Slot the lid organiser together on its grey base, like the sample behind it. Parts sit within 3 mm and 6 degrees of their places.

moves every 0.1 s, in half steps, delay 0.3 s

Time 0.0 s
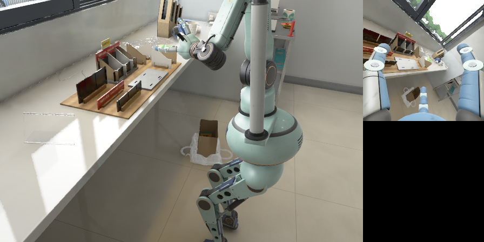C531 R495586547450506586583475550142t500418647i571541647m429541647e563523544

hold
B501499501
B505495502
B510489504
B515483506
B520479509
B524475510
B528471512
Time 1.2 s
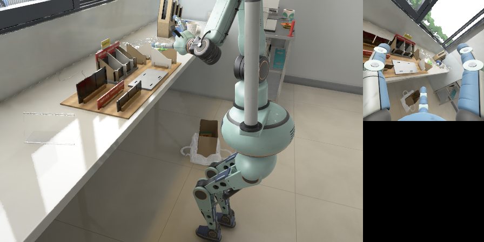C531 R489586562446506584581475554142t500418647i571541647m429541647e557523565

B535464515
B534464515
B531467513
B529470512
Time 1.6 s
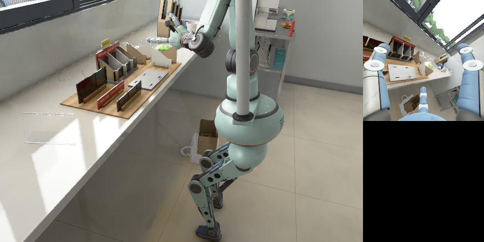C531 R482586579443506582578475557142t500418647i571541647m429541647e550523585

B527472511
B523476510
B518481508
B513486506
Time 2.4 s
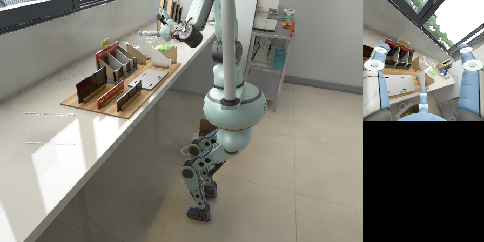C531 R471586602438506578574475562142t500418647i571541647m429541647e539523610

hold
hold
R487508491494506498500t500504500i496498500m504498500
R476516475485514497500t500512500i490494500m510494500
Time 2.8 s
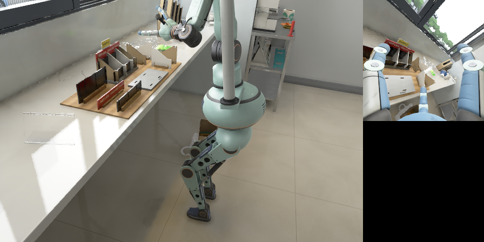C531 R471586602437506578574475562142t500418647i571541647m429541647e539523610

R476518475481518499500i490494500m510494500
R487512488487512501500t500510499i491495499m509495499
Rt500507500i491495500m509495500
Rt500506500i490495500m510495500
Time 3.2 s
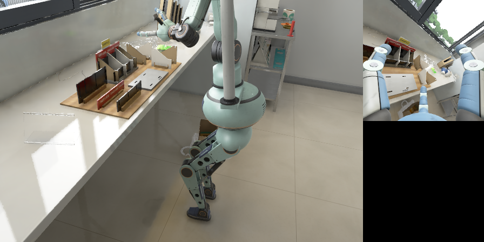C531 R468588599443513581578478558132t500426647i564537647m436537647e535524605

Rt500505500i490494500m510494500
Rt500506500i490494500m510494500
Rt500507500i490494500m510494500
Rt500508500i490494500m510494500
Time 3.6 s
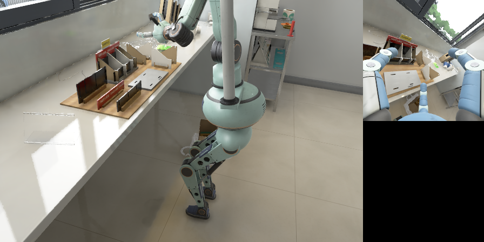C531 R467589599446515583580481556108t500436647i553531647m447531647e534524604

Rt500508500i490494500m510494500
Rt500509500i490494500m510494500
Rt500509500i489494500m511494500
Rt500510500i490494500m510494500
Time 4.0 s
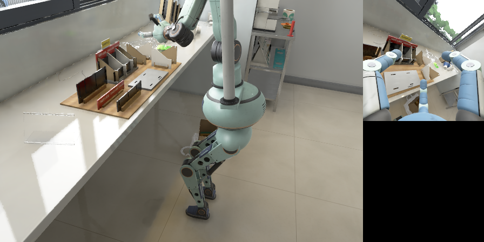C531 R467589599446515583580480556085t500444647i541524647m459524647e534524604

Rt500512500i495497500m505497500
Rt500512500i496498500m504498500
Rt500512500
Rt500505498i491495497m509495497
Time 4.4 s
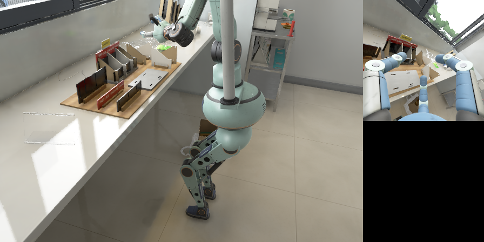C531 R467589599446515583580480556059t500455647i529517647m471517647e534524604

Rt500513496i481489492m519489492
R502504501496506499500t500502500i501500500m499500500
R504520505480520498500i507504502m493504502
R505536511464536499500t500496502
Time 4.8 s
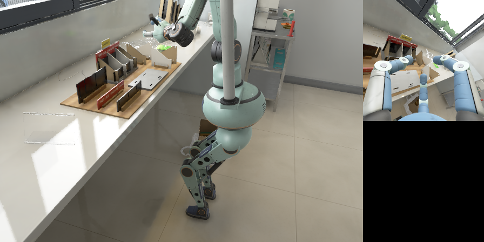C531 R467589599446515583580480556042t500468646i524514646m476514646e534524604

R507548510452554502500t500498501
R510552507445568505500
R509548501447574508500
R508544499450578511500
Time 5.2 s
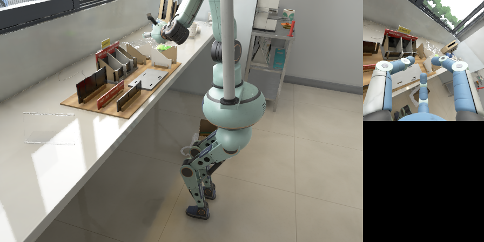C531 R468595600463532587590489542044t500470646i526515646m474515646e531525603

R506538492458580514500
R504534488462582515500
R502532484467586515500
R500530480469588515500
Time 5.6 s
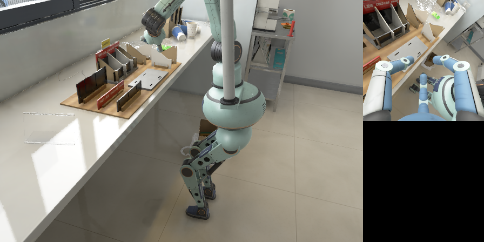C531 R472606600507563577599503489046t500469647i527516646m473516646e525527602

R495526476475588514500
R489524475479590512500
R484524474480590510500
R482522474484590508500
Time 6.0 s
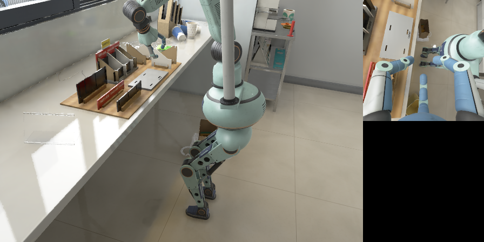C531 R473614595539581544571504430046t500469647i527516646m473516646e519530605

R478522472485592507500
R474522471488590503500
R470522473489590502500
R466524475490592500500
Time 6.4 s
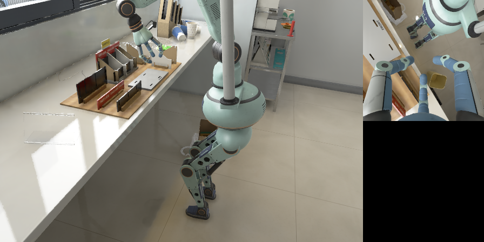C531 R469619588548587502511496401046t500469647i527516646m473516646e516531610

R462526477492592497500
R461528479492592494500
R458532479490590493500
R457534481489592492500
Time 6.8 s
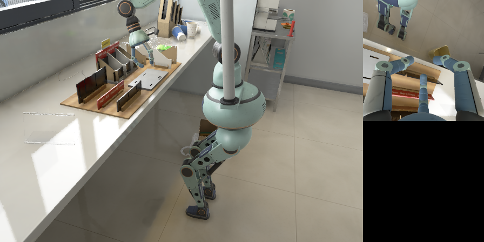C531 R462624581536586465445490417046t500469647i527516646m473516646e516531614

R455538484487592491500
R455540487488590489500
R458540489488584489500
R466540493490570490500
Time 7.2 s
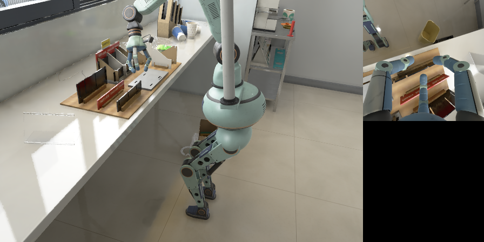C531 R452631576510582443404491472046t500469647i527516646m473516646e517530616

R482544497495542494500
R496540499498514499500
R501524498499502502500
hold
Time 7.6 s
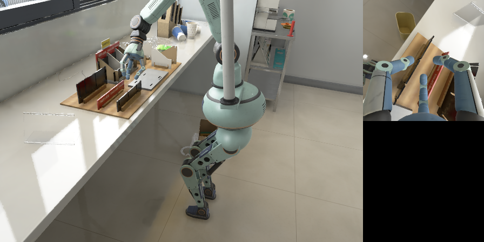C531 R442639574482577439404500528046t500469647i527516646m473516646e515531616

hold
hold
hold
hold
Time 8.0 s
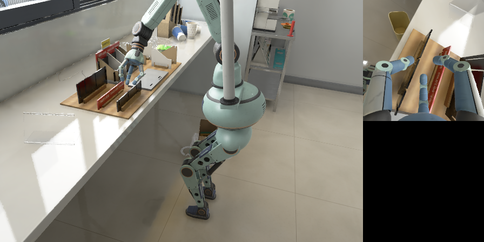C531 R442644574480577439405500531046t500469647i527516646m473516646e513532616

hold
R500500497
hold
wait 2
R501520498t500505500i496498500m504498500
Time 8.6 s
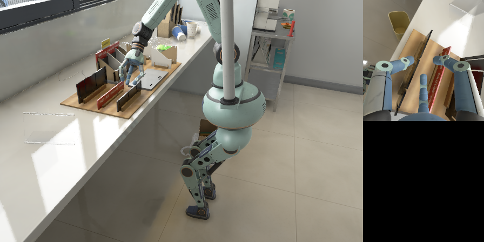C531 R442644573480577439405500531046t500469647i527516646m473516646e513532616

R502542497
R502554497t500505500
R502556497501498498500t500505500i496498500m504498500
R501544498t500505500i497498500m503498500
R500532500500500500500t500505500i497498500m503498500
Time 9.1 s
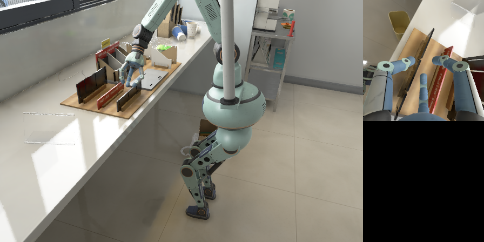C531 R442649573480577439405500531039t500473647i524514646m476514646e508535616

R502518501t500505500i496498500m504498500
Rt500505500i497498500m503498500
Rt500505500i496498500m504498500
Rt500505500i496498500m504498500
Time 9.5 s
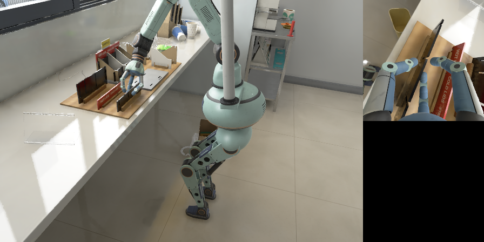C531 R442658572481577439405501530030t500479647i521512646m479512646e503539616

Rt500505500i496498500m504498500
Rt500505500i496498500m504498500
Rt500505500i496498500m504498500
Rt500505500i496498500m504498500
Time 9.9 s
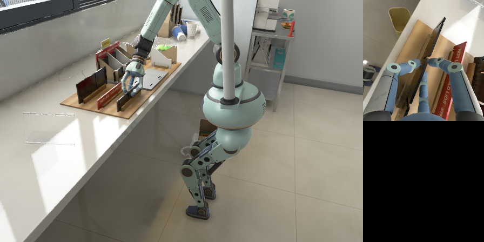C531 R442658572481577439405500530019t500485647i516510646m484510646e503539616

Rt500501500i496497500m504497500
Ri496497500m500499500
Rt500500499i495496500
Rt500514493i488492492m513492492
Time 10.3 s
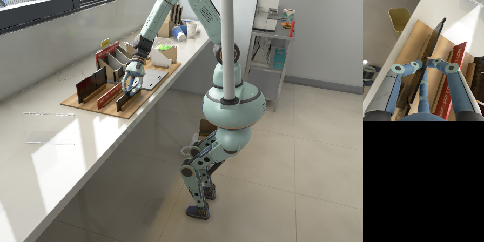C531 R442658572481577439405500530011t500490647i513508647m487508647e503538616

Rt500525486i476485481m526484481
Rt500532477i469480469m533480470
Rt500530478i473480473m527480474
Ri474480474m525480476
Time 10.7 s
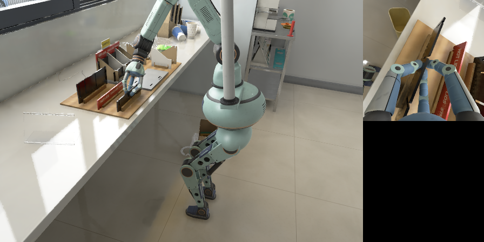C531 R442658572481577439405500530004t500490647i507507646m492507645e503539616

Rt500528480
Ri475479474m525479476
R497486500
R497464500
R505448514t500529479i475479474m524479476
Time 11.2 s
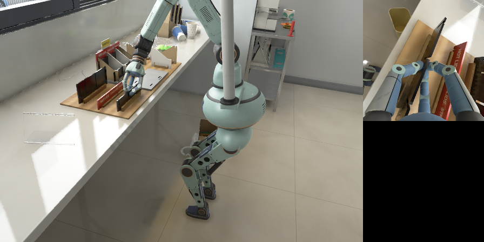C531 R443658572481577439405501530000t500492646i505506644m495506644e503539616

R515446538
R526460563
R533478583i476478475m523478477
R537492591
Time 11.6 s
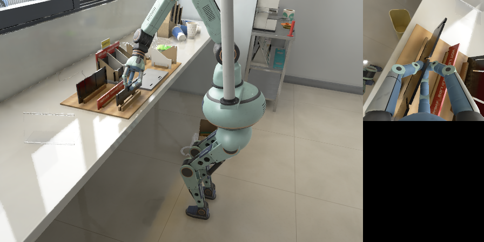C531 R444649576481577439405500531000t500492646i505506644m495506644e510534617

R539498593
R541500594
R541500594
R540502595i477477475m522477477
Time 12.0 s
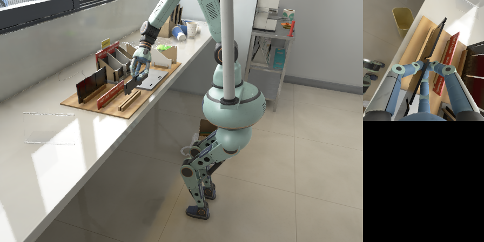C531 R451646595480577439405500531000t500492646i505506644m495506644e517531623

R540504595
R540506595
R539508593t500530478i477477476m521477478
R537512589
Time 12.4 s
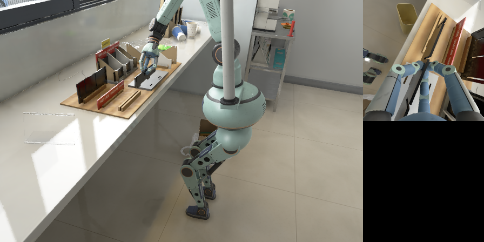C531 R460646615480576439405500531000t500492646i505506644m495506644e520530629

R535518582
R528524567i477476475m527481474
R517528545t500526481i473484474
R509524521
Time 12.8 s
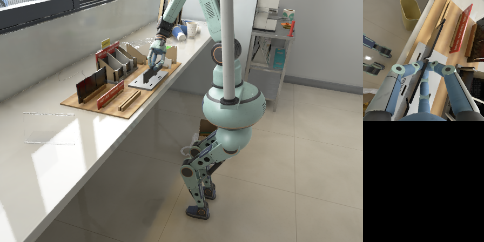C531 R468648634480576439405500531000t500494645i505503643m494502643e520532637

R504512508t500501502i501501503m498501504
Ri501500503
Rt500502501i500500503m500500503
R500500500i497498500m503498500
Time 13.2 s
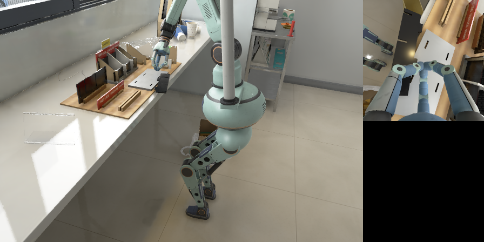C531 R470653640480576439405500531000t500494646i505503644m494503644e518535641

Rt500505497i497498498m503498498
Rt500507497i495496497m505497497
hold
hold
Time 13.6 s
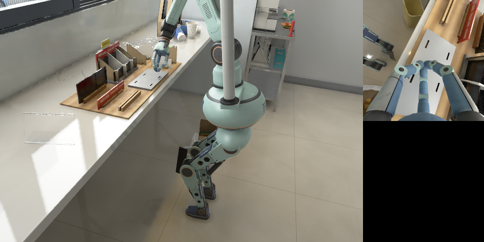C531 R470653640480577439405500531000t500493648i507504647m493504647e518535641

hold
hold
hold
hold
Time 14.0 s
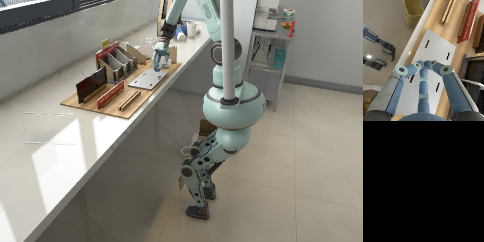C531 R470653640481577439405500531000t500494648i506504647m493504647e518535641

hold
hold
hold
hold
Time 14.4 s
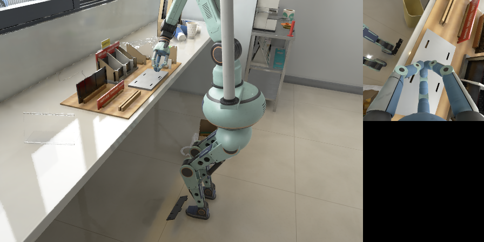C531 R470653640481577439405500531000t500494648i506504647m493504647e518535641

Rt500505497i496497497
hold
hold
hold
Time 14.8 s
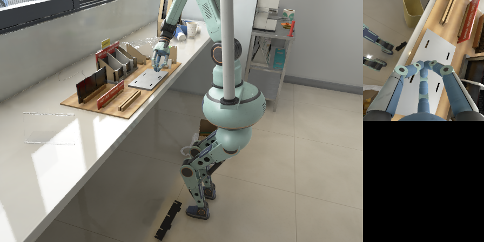C531 R470653640481577439405500531000t500494648i506504647m493504647e518535641

hold
hold
R496478482m504498498
R493456463503500500500t500491502i507504502m492504502
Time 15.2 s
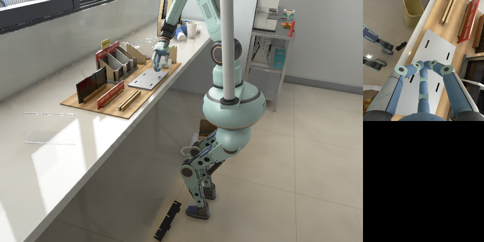C531 R470653640481577439405500531000t500494647i507505647m493504647e518535641

R489446437507502497500t500462504i532518504m468518504
R487446416510504497500t500444501i547527502m453527502
R486456401515504493500t500455498i544525498m456526498
R487472395519504491500t500470495i529516496
